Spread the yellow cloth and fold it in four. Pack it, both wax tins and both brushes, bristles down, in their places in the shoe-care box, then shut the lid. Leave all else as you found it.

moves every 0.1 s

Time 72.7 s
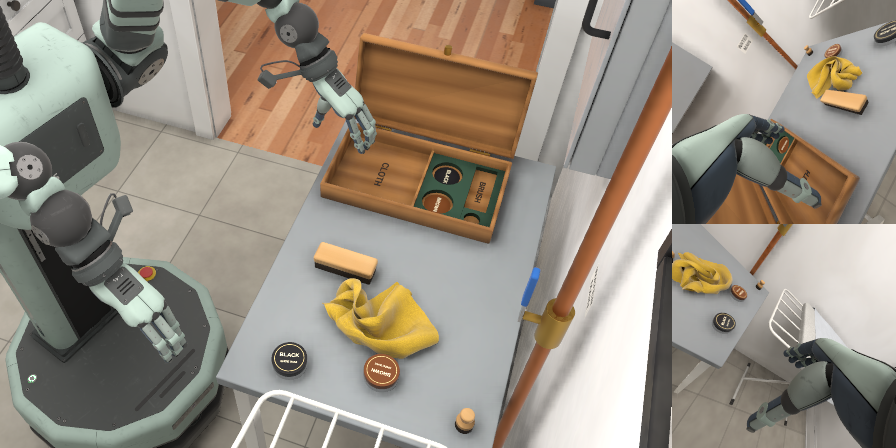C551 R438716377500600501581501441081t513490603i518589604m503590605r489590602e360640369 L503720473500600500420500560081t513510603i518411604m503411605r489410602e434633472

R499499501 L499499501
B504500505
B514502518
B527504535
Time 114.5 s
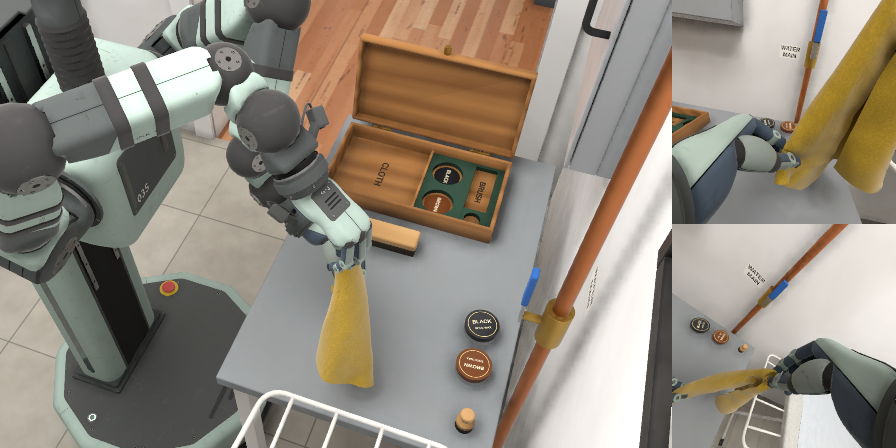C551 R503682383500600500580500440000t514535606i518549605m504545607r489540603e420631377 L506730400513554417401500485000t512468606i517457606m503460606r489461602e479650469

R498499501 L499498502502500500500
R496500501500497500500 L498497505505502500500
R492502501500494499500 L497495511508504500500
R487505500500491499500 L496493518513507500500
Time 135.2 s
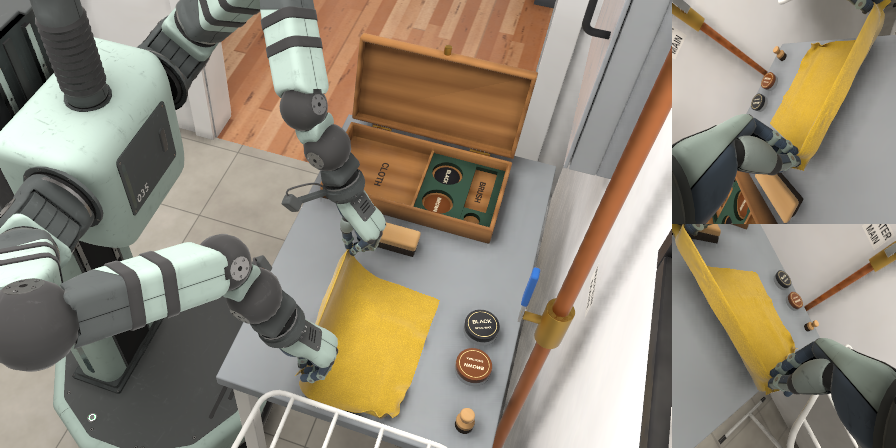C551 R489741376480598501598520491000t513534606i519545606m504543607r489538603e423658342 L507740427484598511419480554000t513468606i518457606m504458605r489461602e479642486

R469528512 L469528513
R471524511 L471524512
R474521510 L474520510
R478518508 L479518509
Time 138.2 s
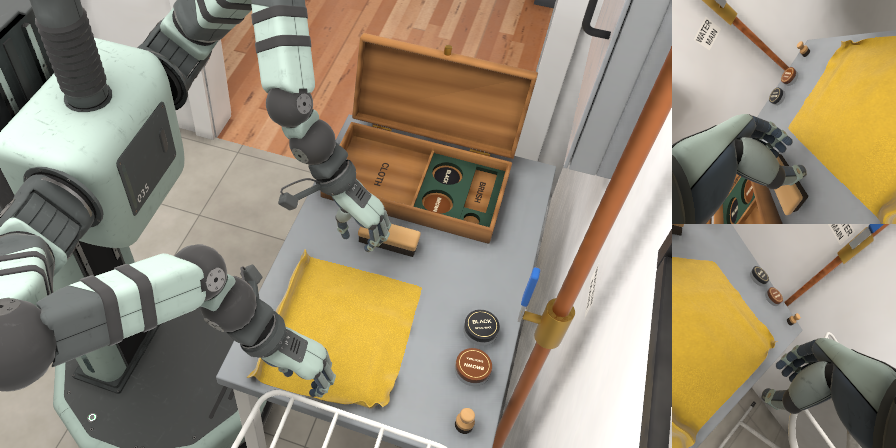C551 R490739370497600501597503477030t513518604i518561605m503560605r490561602e417661339 L511739430497600502410497544030t512482605i518439606m504440605r490439602e476640487

R508496497 L509496499498498495500e502502498
hold
R500499501
hold
L499500501
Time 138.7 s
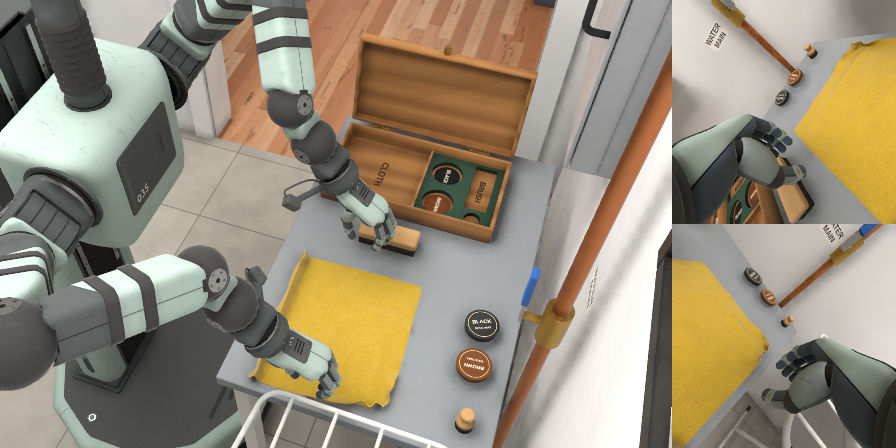C551 R492739369500600500597500476030t513518604i518561605m503560605r490561602e418661339 L513738430500600501409500542030t512482605i518439606m504440605r490439602e476640487

hold
hold
R493503506500499501500t500496500i500504500m500504500r500504500 L491504502501500502500t500502500i500498500m500497500r500497500
R486508511500498503500t500493500i500507500m500508500r500508500 L482508502502501503500t500506500i500494500m500494500r500494500
R478513516501496505500t500490500i500509500m500509500r500510500 L472513503502501505500t500509500i500491500m500491500r500491500
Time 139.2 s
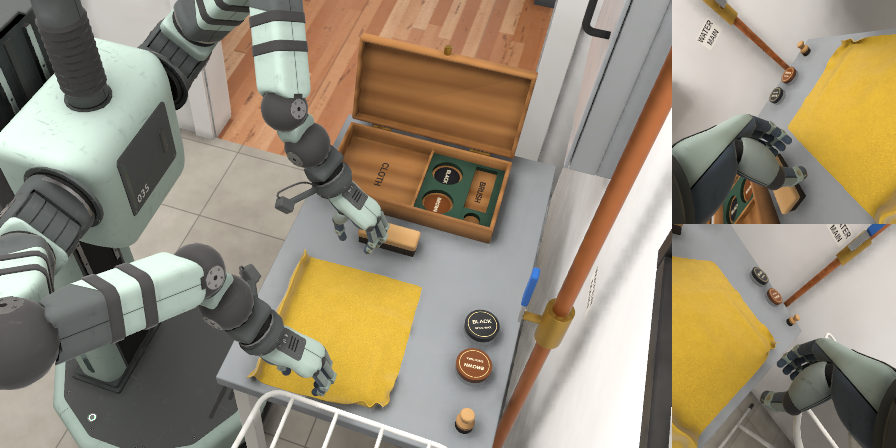C551 R488741372497600500598503478040t513514604i518566605m503566605r490566602e418661339 L508741430497600503410496543037t512485605i518435606m503435605r490435602e476640486

R472517520501495507500t500493500 L466517503503501506500t500508500r500492500
R471518521502495507500 L464519504503501506500
R475519519501495505500 L467520504502501505500m500498500r500498500
R483521513500497500500m500501500 L478521503500500501500
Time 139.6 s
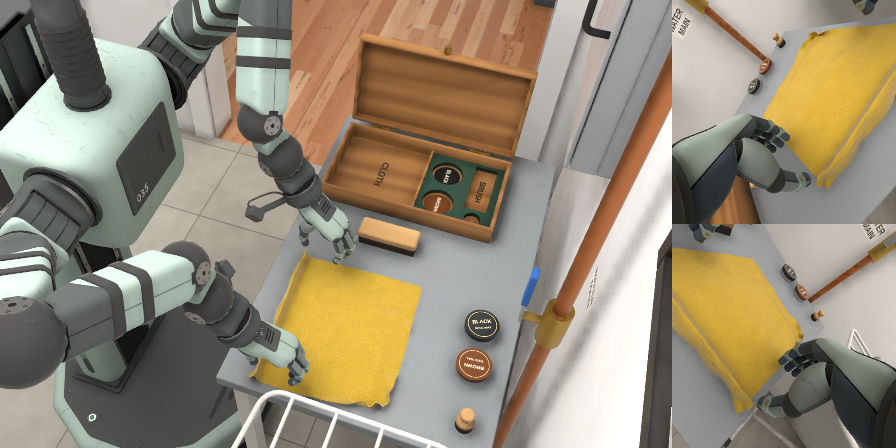C551 R476749380489599502598511485049t513508604i518570605m503570605r490571602e420661339 L494749431489599506411488544049t512492605i518430606m503430605r489429602e475641480

R491523507499499496500 L490522502498500496500
R497521503499500494500 L497521501497500494500
R501518501499500493500 L500519500497501494500
R501514500499500494500 L502514500497501495500
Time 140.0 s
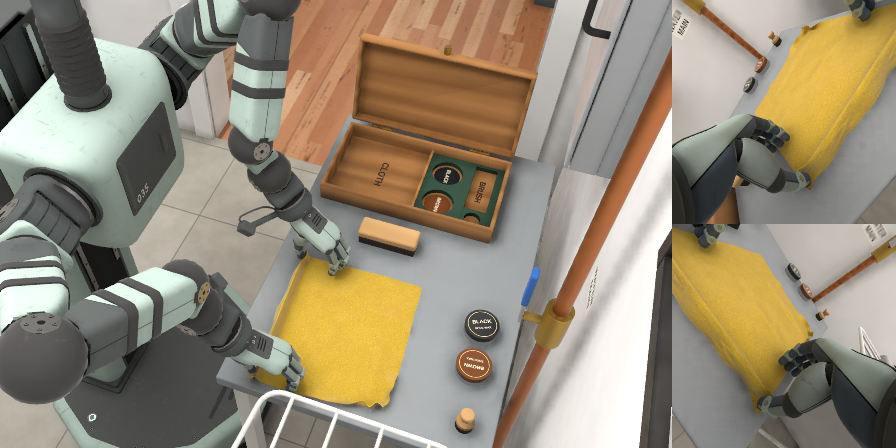C551 R476758381498600500599502486050t513508604i518570605m503571605r490571602e424667338 L493758431497600502411496545049t512492605i518430606m503429605r489429602e477646471

R501509500499500496500 L501509501498500496500
R500504501 L500504501
hold
L500501501500500500500
Li499499500
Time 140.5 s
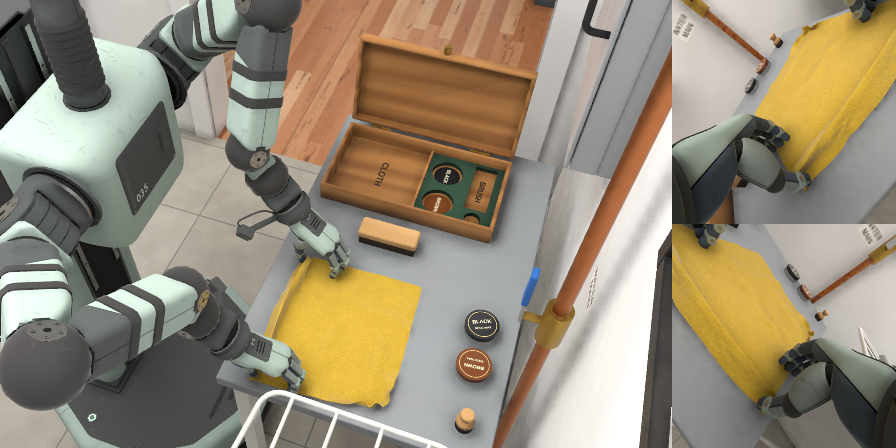C551 R476759381500600500599500485050t512508604i518571605m503570605r490571602e425669337 L493759431500600501410500545049t512492605i518430606m503430605r489429602e477649467

hold
Rm500501501
Li500499499
hold
Rt501499501i500501500m500503501r500501500 Lt500502499i500497499m500497500r500498500
Rt501495500i500505500m500507500r500505500 L500501501t500506499i500494500m500493500r500495500
Rt501490500i500508500m500512500r500508500 L500502501t500511499i500492500m500488500r500491500
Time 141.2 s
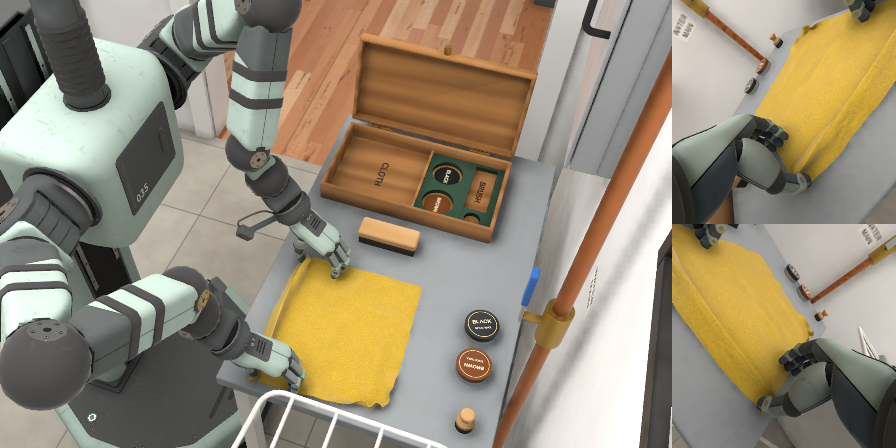C551 R476759381500600500599500485052t512507605i518572605m503572605r490573602e425669337 L493759431500600501410500545054t512494604i517427605m503428605r489427602e477649467

R499502500t501485499i500510500m500516500r500510500 Lt500513500i500490501m500483500r500490500
Rt501482497i500511500m501518499r500510500 Lt500511500i500490500m500480499r500489500
Rt500485496i500506500m501516498r500508500 Li500495500m500483499
R500502501t500490496i500504499m500511498 Li500496500m500489499
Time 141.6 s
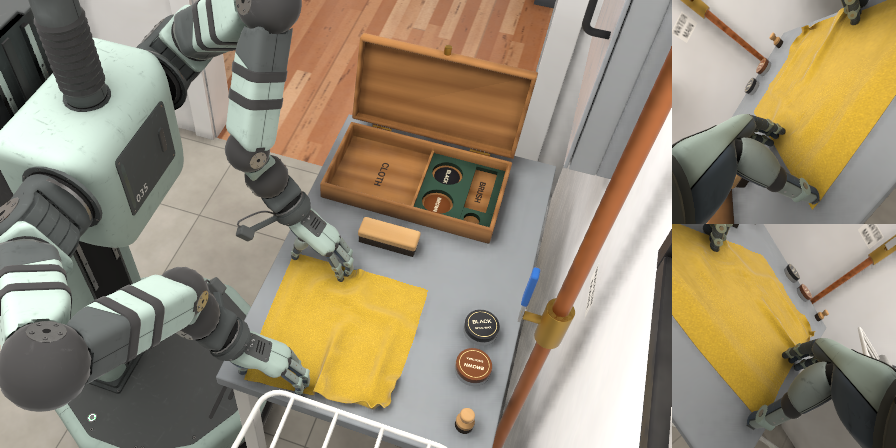C551 R476760381501600500599499486081t513489602i518585605m504591604r489585603e425670337 L493759431500600501410500544081t512508604i517415605m503409604r489414602e477649467

Rt499501501m500504500 Lm500495500
Rt499505503i500502500m500495502 L499502502m500503501
Rt500506503m500492502 Lt501500500m500508501
R499501500m500492501 Lm500510501
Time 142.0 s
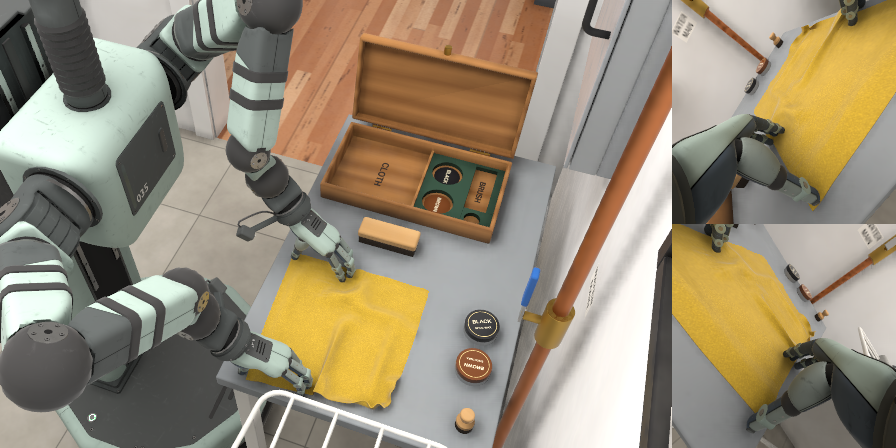C551 R476760381501600500599499486081t512490603i518587605m504593605r489587603e425670337 L493760431500600500410500545081t512508604i517413605m503406604r489413602e477649467

Rt500502501m499492501 Lm500510501
Rm499492501 Li501500500m500509501
hold
Rm500493501 Lm500507501
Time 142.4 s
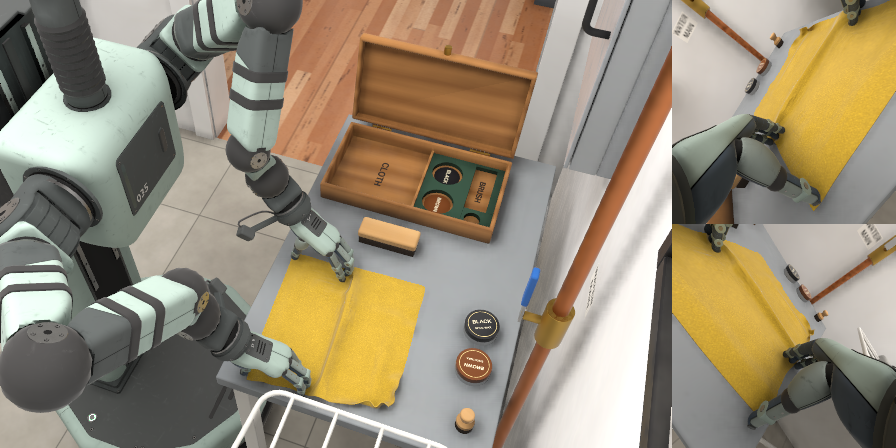C551 R477760381501600500599499486081t513492604i518587605m503588605r489587603e425670337 L494759431501600500410500544081t513509604i518413605m503412604r489413602e477649467

Lm500506502
Rm500494501 Lt500499500
Rm500494501
Li499500500
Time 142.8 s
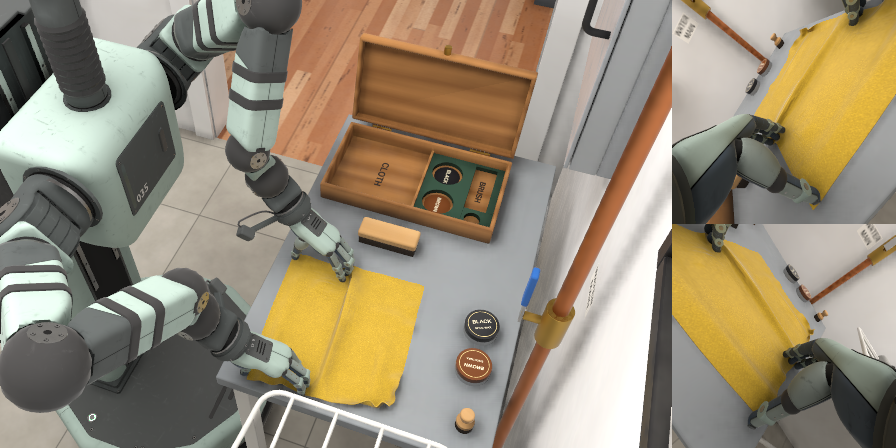C551 R477760380501600500599499486081t513492604i518587605m503586605r489587603e425670337 L494759431501600500410501544081t513508604i518413605m503413605r489413602e477649467

R499501501 L498502501t500499500
R500498501501499503500 L499498501501500503500
R502492500501500505500m501496501 L502493500502500505500i500501500
R508482496501501505500 L509483499502500505500
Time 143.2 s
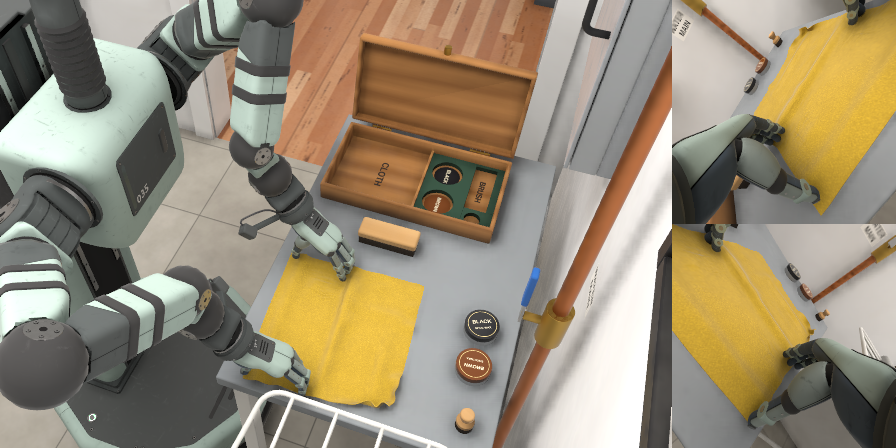C551 R477758380497600500599503486080t513492604i518587605m503582606r489587603e424668337 L494758431497600502411496544079t513507604i518414605m503418606r489413602e477648469

R514473494501503504500m500502500 L517473499501499503500t500501500m500499500
R520467490500505501500m500504500 L524468500499499501500m500496499
R523467487499506498500 L530468500498499498500
R521474488499505497500m500503500 L527475500498499497500
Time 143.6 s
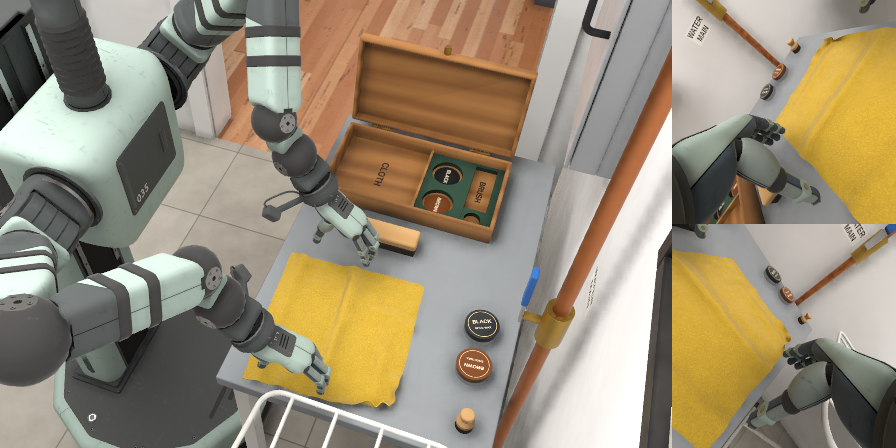C551 R486745375497600501598503479081t513492604i518587605m504585606r489587603e421661340 L505745430498600501410497543081t513508604i518414605m503414605r489413602e477642481

R515483491499504497500 L518483500499499497500
R507491495 L509491500m500499500
hold
hold
hold
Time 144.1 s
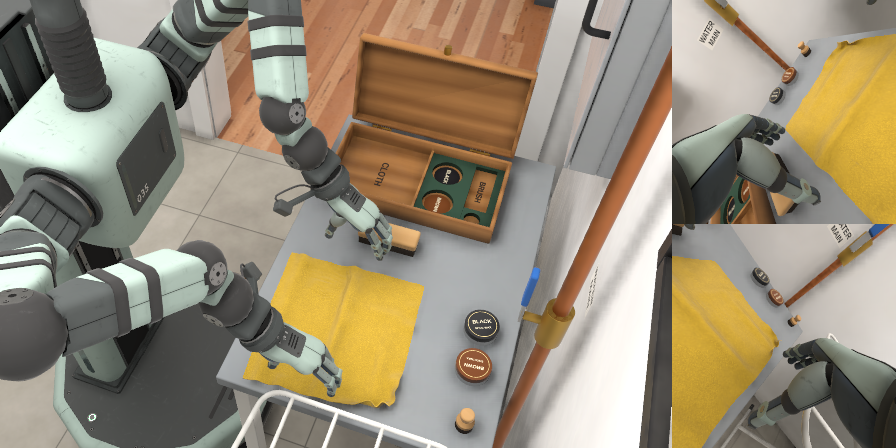C551 R489742373499600500597501476081t513492604i518587605m504587606r489587603e420659341 L509742430499600500410499543081t513508604i518414605m503413605r489413602e476640484

hold
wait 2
R500502502t500505500i500497500m500498499r500498500 L499502500t500494501i500505501m500503500r500503500
R501504502t500509500i500493500m500494499r500494500 L499504500t500490501i500509501m500507500r500506500
R502507502500499500500t500511500i500491500m500491500r500491500 L499506500500499500500t500488500i500511500m500510500r500509500
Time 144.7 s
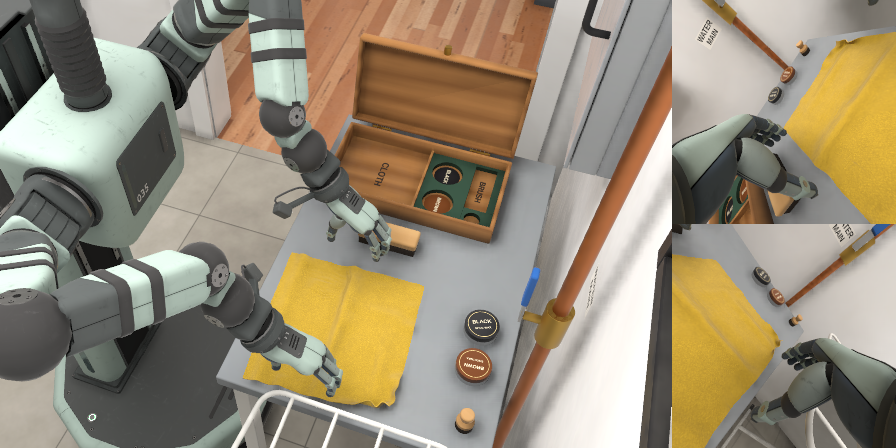C551 R489743374499600500597501477071t513499604i518581605m504583605r489583603e421660341 L509743430499600501410499543069t513501605i518421606m503418605r489417602e476641483

R502508502t500511500i500490500m500490500r500490500 L499508499t500489500i500511500m500511500r500510500
R502509502500499500500t500511500i500490500m500489500r500489500 L498509498500498500500t499490500i500510500m500511500r500511500
R502509502500498500500t500511500i500489500m500489500r500489500 L498509499t499490500i500510500m500511500r500511500
R502509503t500511500i500489500m500489500r500489500 L498509499t500489500i500511500m500511500r500511500
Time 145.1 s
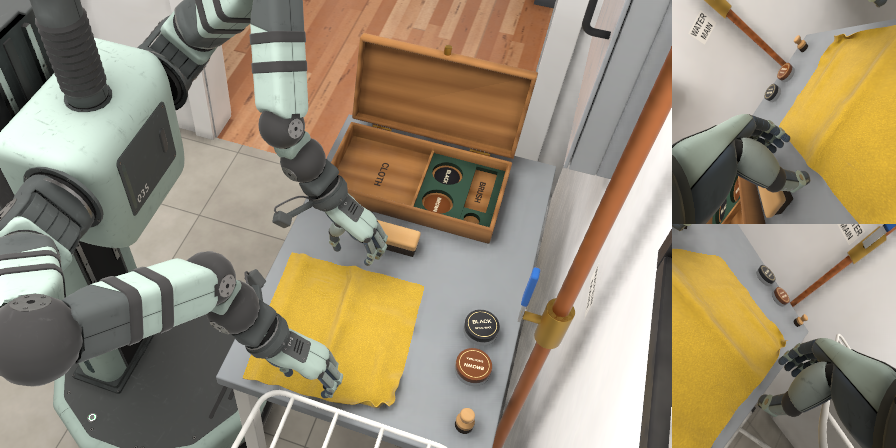C551 R491747374499600500598502479044t513512604i518568605m504569605r490569603e423662340 L508747429499600501409499541043t512488605i518434606m503432605r489431602e477643480

R502509503t500510500i500489500m500489500r500489500 L499509499499499500500t500490500i500505500m500511500r500511500
R502509503500499499500t500502500i500498500m500499500r500494500e507510498 L499510499t500497500i500505500m500505500r500505500
R502510502500498500500t501515497i500492498m500496499r500495499 L499510499500498499500t500497500i500504500m500504500r500505500
R503509502t500499500i500498500m500498500 L499509498t500497499i500504499
